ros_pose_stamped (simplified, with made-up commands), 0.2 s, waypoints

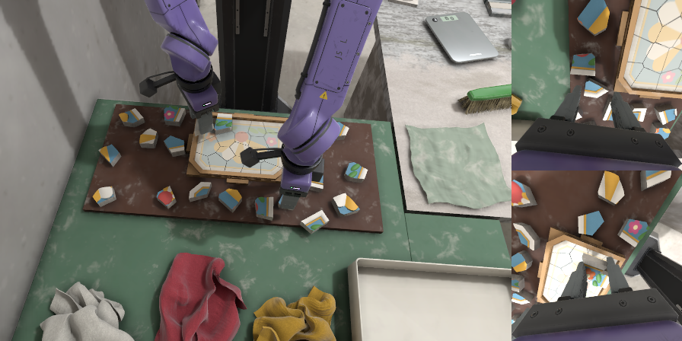R 404 -85 79, 0 0 -100, -84 -55 0, 37. L 550 114 63, 0 0 -100, -100 8 0, 56. Camera 859 32 704, -48 1 -88, -6 100 5
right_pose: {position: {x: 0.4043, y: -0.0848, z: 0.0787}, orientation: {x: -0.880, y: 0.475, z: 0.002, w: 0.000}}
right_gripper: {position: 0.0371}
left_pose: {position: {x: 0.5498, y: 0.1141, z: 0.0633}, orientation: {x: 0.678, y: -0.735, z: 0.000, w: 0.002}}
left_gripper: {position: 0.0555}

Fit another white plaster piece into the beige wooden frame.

right_pose: {position: {x: 0.4044, y: -0.0848, z: 0.0625}, orientation: {x: -0.880, y: 0.475, z: 0.002, w: 0.000}}
right_gripper: {position: 0.0282}
left_pose: {position: {x: 0.5500, y: 0.1155, z: 0.0472}, orientation: {x: 0.678, y: -0.735, z: 0.000, w: 0.002}}
